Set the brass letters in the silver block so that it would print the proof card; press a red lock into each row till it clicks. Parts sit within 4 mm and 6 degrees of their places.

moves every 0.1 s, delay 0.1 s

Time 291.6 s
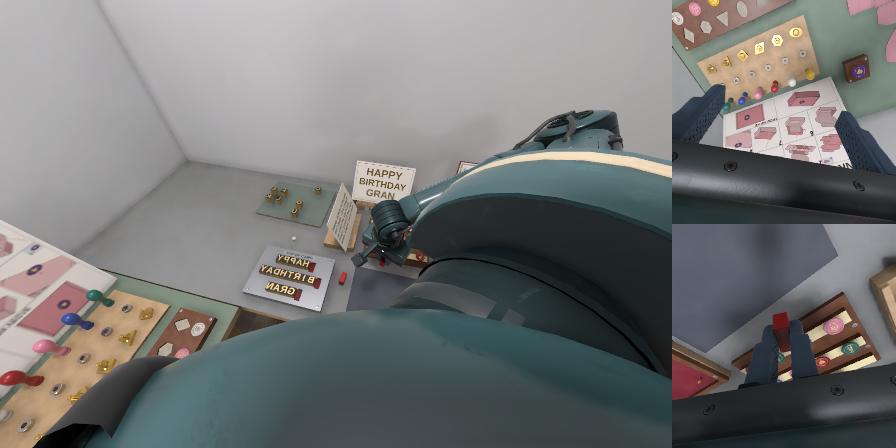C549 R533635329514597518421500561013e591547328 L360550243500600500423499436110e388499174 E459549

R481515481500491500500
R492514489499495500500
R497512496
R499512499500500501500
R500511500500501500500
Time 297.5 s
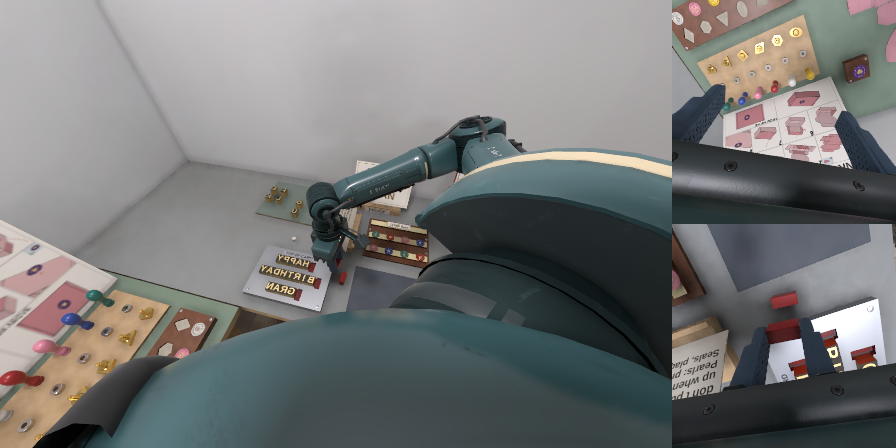C549 R499631327513599495466500406031e565554342 L360550243500600500423499436110e388500174 E459549

R462510512500493501500
R476511508500495501500
R488511504
R496507501
hold
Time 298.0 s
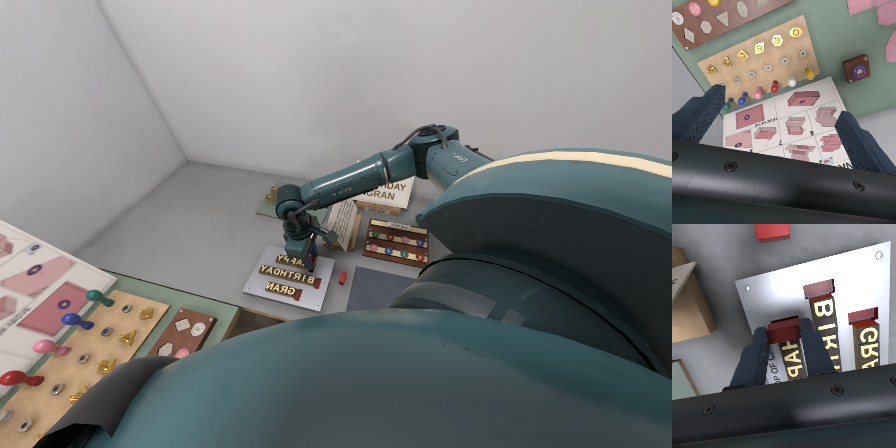C549 R484636331514599496474500403031e548558345 L360550243500600500423499436110e388499174 E459549

R500500500
hold
R500501500501500500500
R500503500503499504500
R500505501506499507500
R501507501508499509500
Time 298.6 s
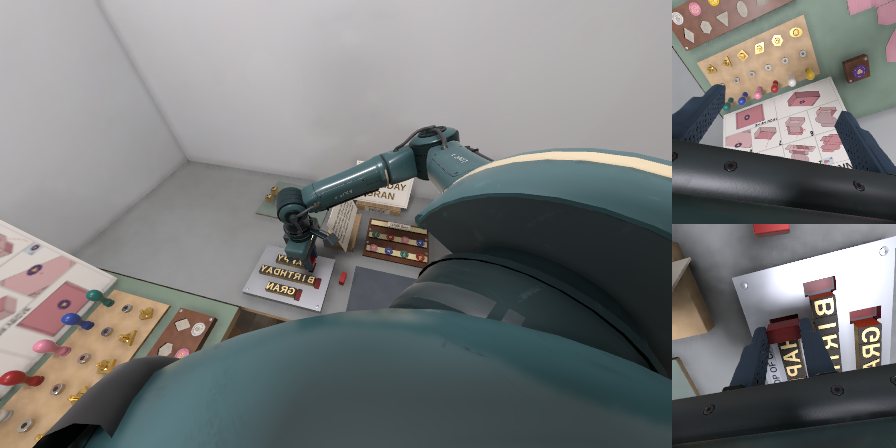C549 R484637332510600499475502403031e548559344 L360550243500600500423499436110e388500173 E459549

R500508501509499509500
R500507500506500506500
R500506499
R501504498
R502502497499500499500
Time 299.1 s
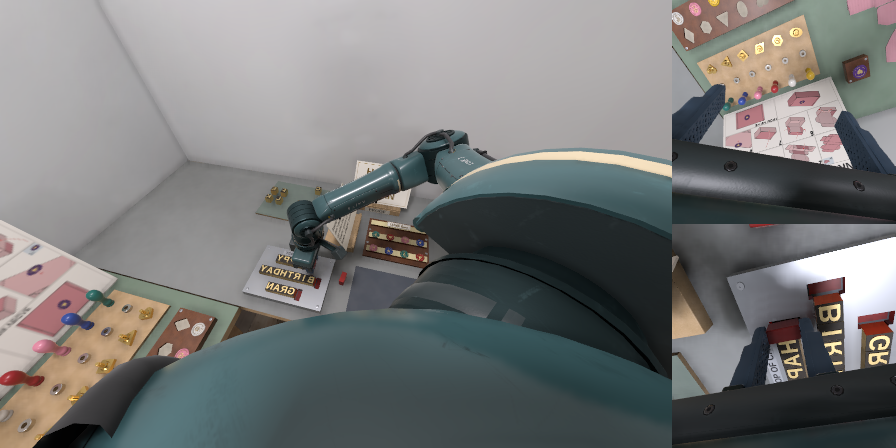C549 R484640332500600509475509404031e553560343 L360550243500600500423499436110e388500174 E459549

R502502498496500496500
R501504500492500492500
R500506501490500490500
R499508501491500490500
hold
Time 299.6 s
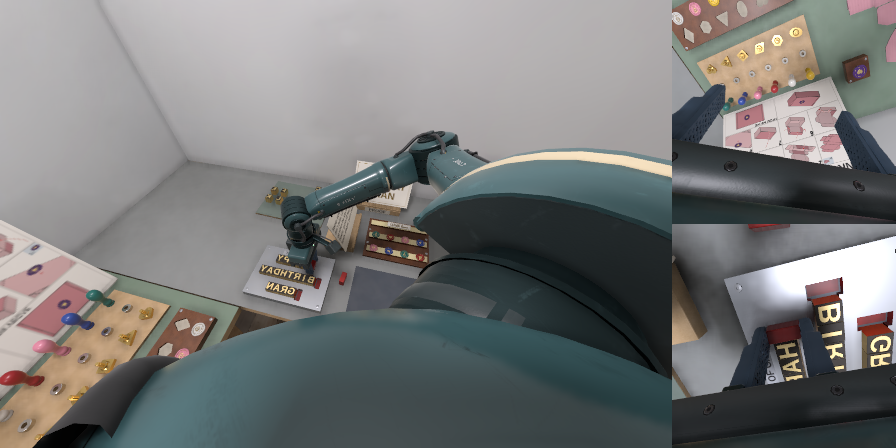C549 R484642332510599498475501403031e549561344 L360550243500600500423499436110e388500173 E459549

hold
R500502500500500500500
hold
hold
R500506500
R501510500
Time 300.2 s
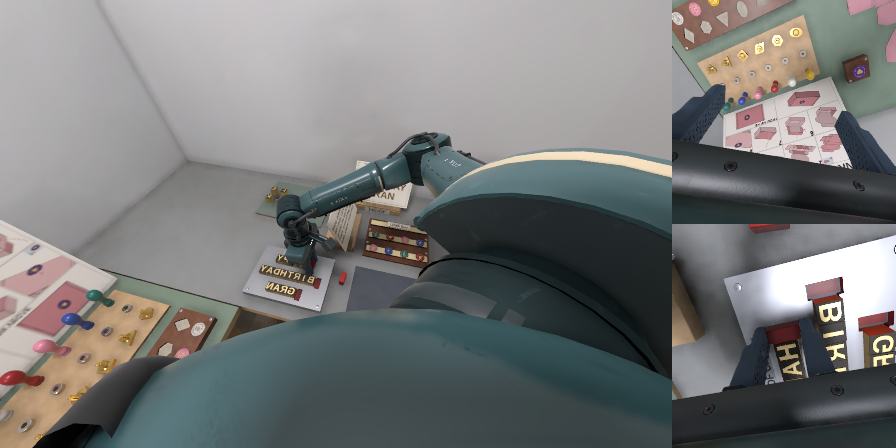C549 R484642332514599496475499403031e546562344 L360550243500600500423499436110e388500174 E459549

R501514500
R501517500
R501517500
hold
R501513500
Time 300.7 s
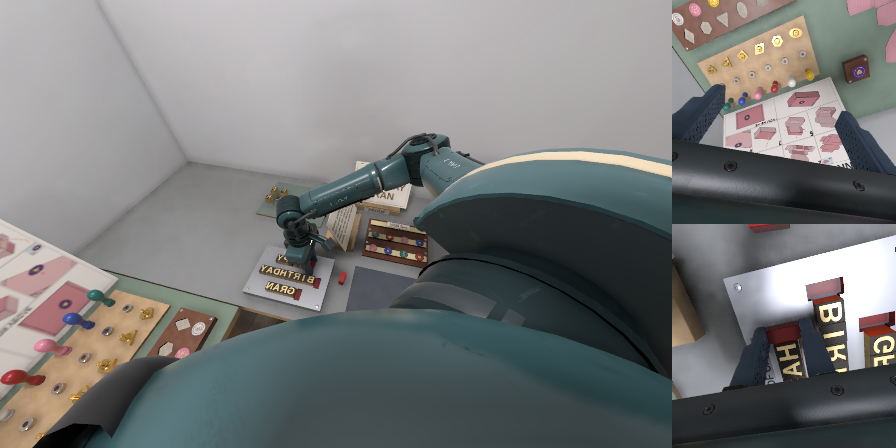C549 R483643333514599496475500403031e545562345 L360550243499600500423500436110e388500174 E459549

R501507500
R501502500
R500498500
R500497500
hold
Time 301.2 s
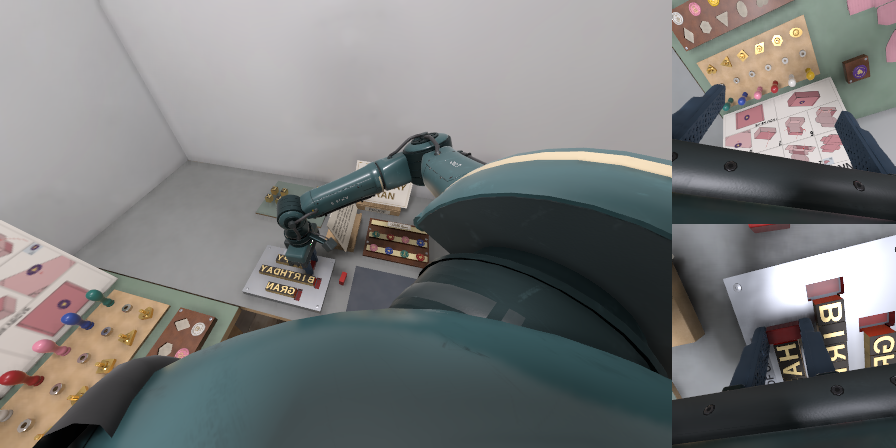C549 R484642332514599496475500403031e546562344 L360550243500600500423499436110e388499173 E459549

hold
hold
R500496500499500500510
R500496500500500500505
hold
hold
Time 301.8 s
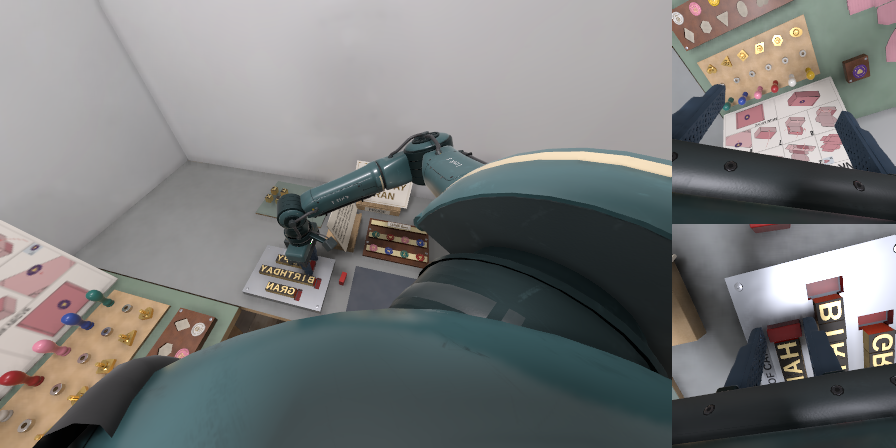C549 R484642332513599496475499403036e546561344 L360550243500600500423499436110e388499174 E459549

R500499500
R500489500
R502479499
R512477496501502504500
R523481492502504508507
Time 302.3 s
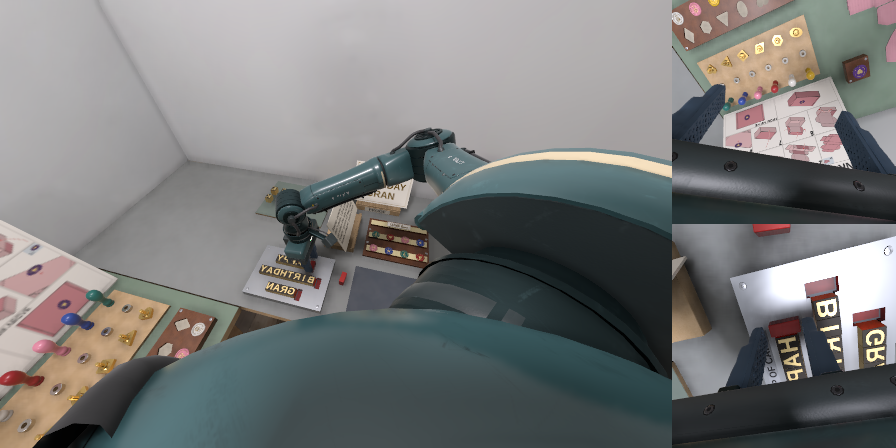C549 R484637332513599496475500403036e547559344 L360550243500600500423499436110e388500173 E459549

R534490489503505512500
R539497487504505513500
R537505487504505512500
R529510490504505510500
R519512493502503507500
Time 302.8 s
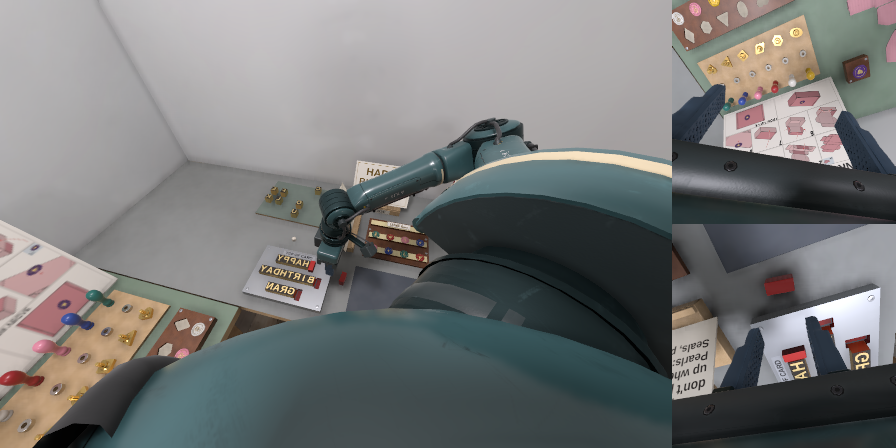C549 R500633326493600502467500406043e573553338 L360550243500600500423499436110e388500174 E459549

R510511496501501503500
R503506499
R501502500500500500500
hold
hold
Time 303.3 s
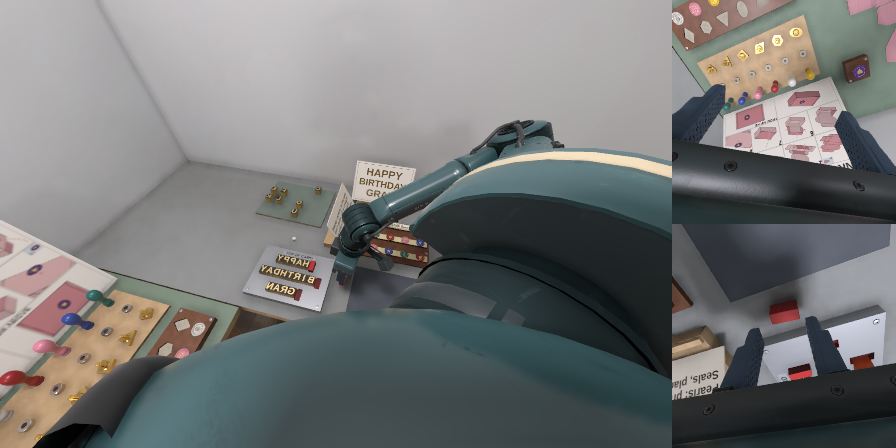C549 R506637324487599505464500407043e580552335 L360550243500600500423499436110e388500173 E459549

R500509499
R500518498
R500520498
R500517500
R499510500
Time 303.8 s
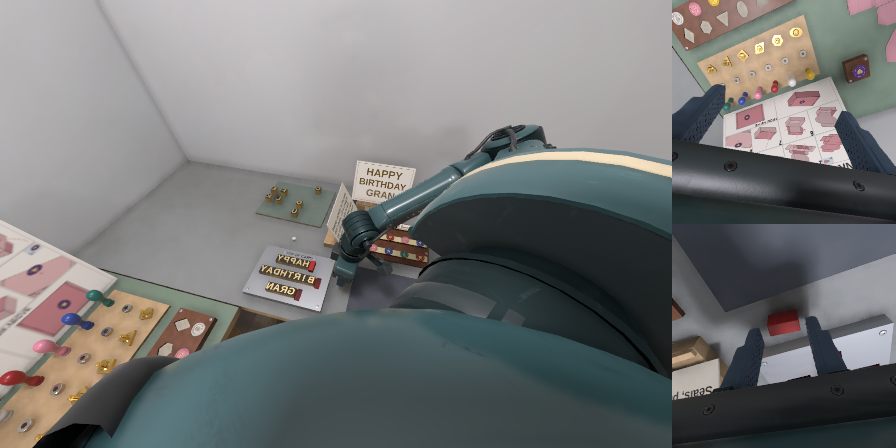C549 R506642323487599505464500407043e579555335 L360550243500600500423499436110e388500173 E459549

hold
R500500500
R501500500500500500460
R500500500500500500460
R500500500500500500462
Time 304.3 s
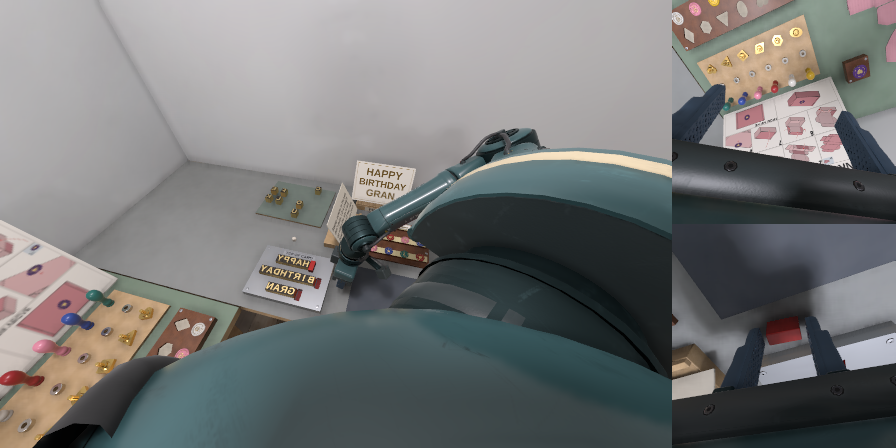C549 R506645323487599505464500407038e578556335 L360550243500600500423499436110e388500174 E459549

hold
hold
hold
R500482500
R497467499
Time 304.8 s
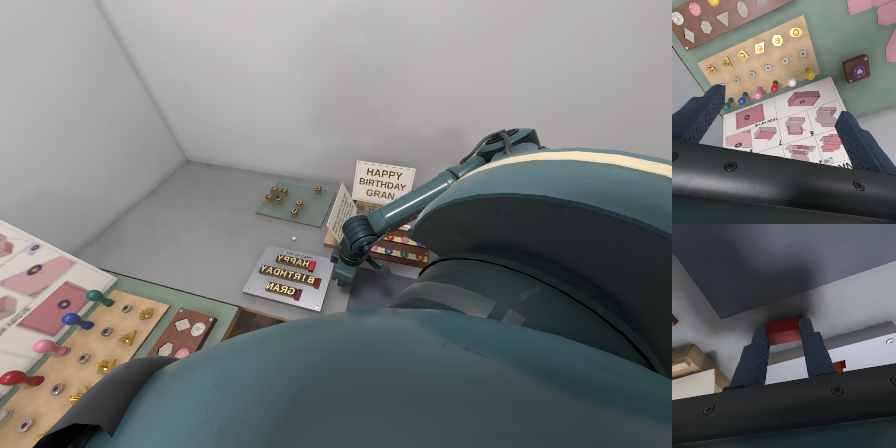C549 R506644323487599505464500407031e578556335 L360550243500600500423499436110e388500173 E459549

R485469496500498500500e493492506
R471482492500495500500
R464494491500493500500
R466502491500493500500
R476506494500495500500
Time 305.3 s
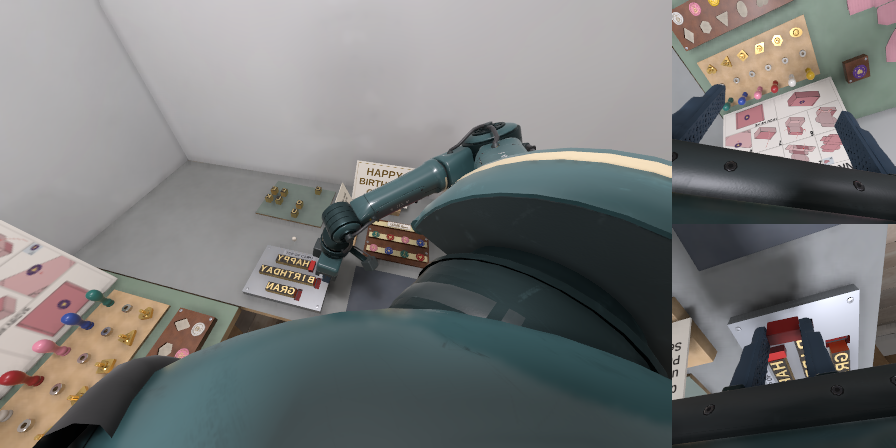C549 R494634320487599504471500404031e571555339 L360550243500600500423499436110e388499173 E459549

R487507497
R495505498
R499502499
hold
hold
R500503500498499505500
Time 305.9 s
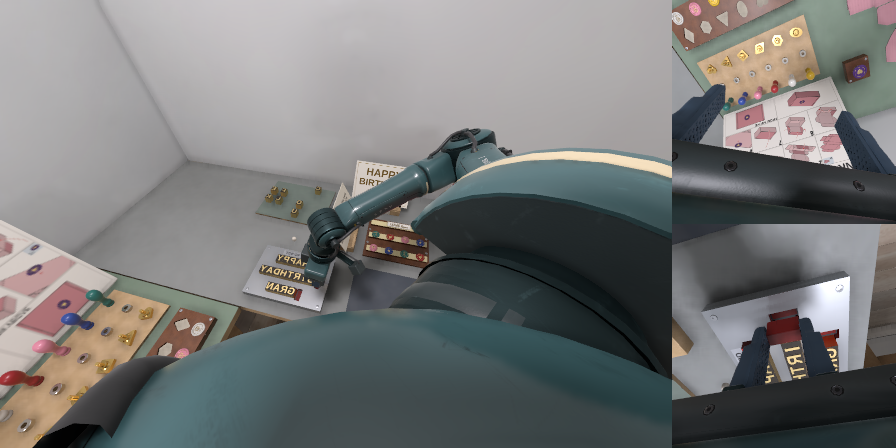C549 R489636319487599503474500403031e564559341 L360550243500600500423499436110e388499174 E459549

R499507500497499510500
R499508500496500512500
R499508500496500511500
R499507501498501507500
R501506500499501503500
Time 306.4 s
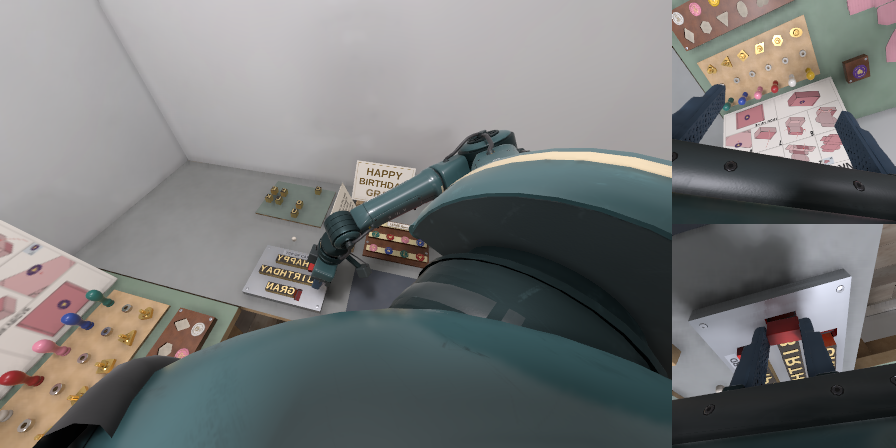C549 R488639319471596498475490404031e571558338 L360550243500600500423499436110e388499174 E459549

R502504501500500501500
R504503503500500499500
R502502502502499494500
R501504501503499489500
R500506500504500487500
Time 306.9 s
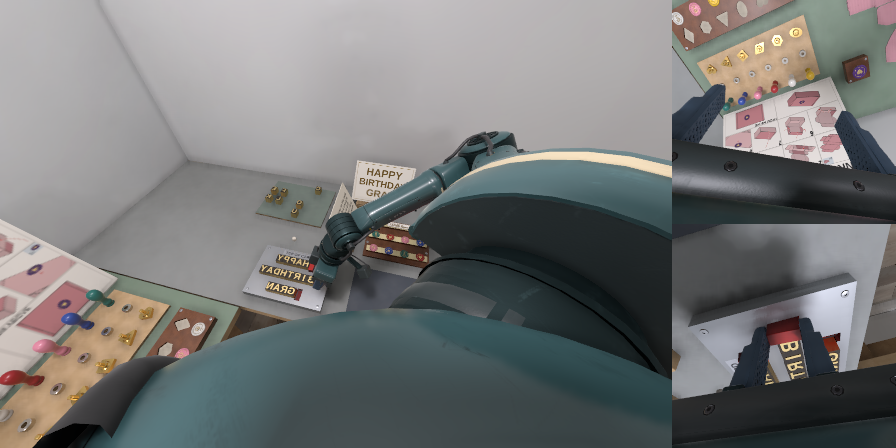C549 R489641319474597499476492403031e571558338 L360550243500600500423499436110e388499174 E459549

R499508500504500488500
R499506500
R500503500501500497500
hold
hold
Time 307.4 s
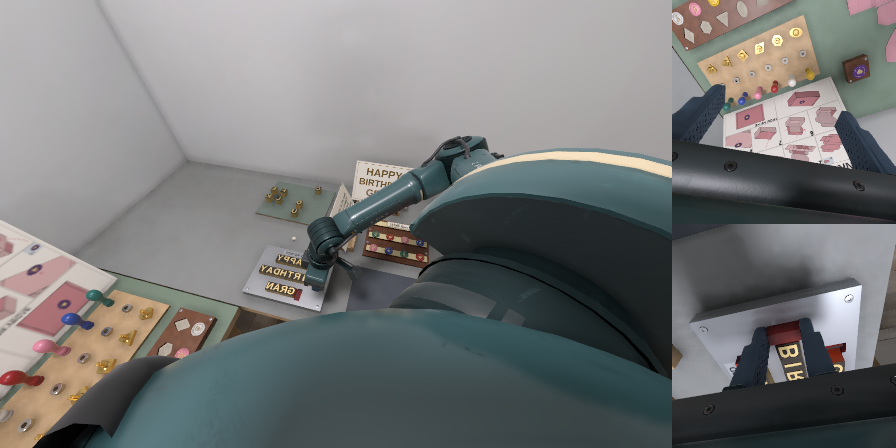C549 R488643319487599503475500403031e562562341 L360550243500600500423499436110e388500174 E459549

R500506500
R501510500
R501514500
R501517500
R501517500
hold
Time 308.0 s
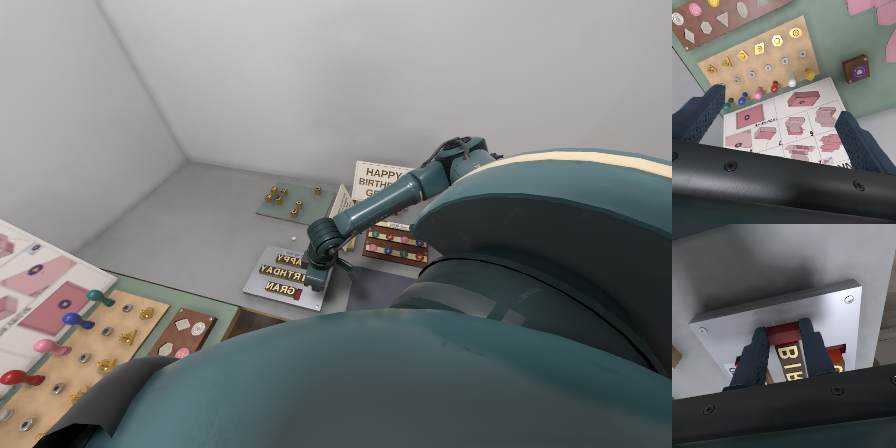C549 R488643320487599504475500403031e561562341 L360550243499600500423500436110e388500174 E459549

R501513501
R501507501
R500502501
R500498500
R500497500
